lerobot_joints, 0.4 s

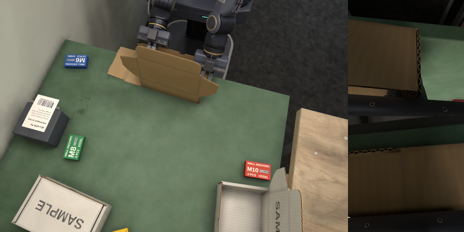R joints -61 60 -44 130 22 -48 16, 509 -84 847, 91 0 -41, 0 100 0, 2. L joints -40 42 -35 116 57 -5 -45, 526 130 821, 58 0 -81, -1 100 -1, 11. Torso joints 427. Base. Camera 961 142 1629, -34 -9 -93, -28 96 1
{"right_j1.pos": -60.6, "right_j2.pos": 59.6, "right_j3.pos": -44.3, "right_j4.pos": 130.2, "right_j5.pos": 21.7, "right_j6.pos": -47.6, "right_j7.pos": 15.9, "right_grip.pos": 2, "left_j1.pos": -40.2, "left_j2.pos": 41.5, "left_j3.pos": -34.9, "left_j4.pos": 116.2, "left_j5.pos": 56.7, "left_j6.pos": -5.3, "left_j7.pos": -45.0, "left_grip.pos": 10, "t1.pos": 427.4, "forward.pos": 0.0, "left.pos": 0.0, "turn_left.pos": 0.0}

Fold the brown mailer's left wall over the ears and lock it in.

{"right_j1.pos": -60.5, "right_j2.pos": 59.5, "right_j3.pos": -44.1, "right_j4.pos": 130.2, "right_j5.pos": 21.1, "right_j6.pos": -47.8, "right_j7.pos": 16.0, "right_grip.pos": 15, "left_j1.pos": -36.9, "left_j2.pos": 41.7, "left_j3.pos": -30.4, "left_j4.pos": 116.7, "left_j5.pos": 55.3, "left_j6.pos": -9.8, "left_j7.pos": -43.6, "left_grip.pos": 1, "t1.pos": 426.2, "forward.pos": 0.1, "left.pos": 0.2, "turn_left.pos": 0.0}
